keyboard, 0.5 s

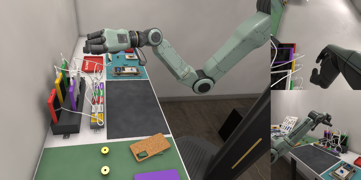R -158 268 563, -91 40 14, -33 -47 -82, 12, tips 22 35 129, 23 79 131, 8 53 89, -14 49 80. Base. Camera 532, 5 61 79, 100 -9 0

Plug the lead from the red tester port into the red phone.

> d12 r5 s21 k12 e15 x1
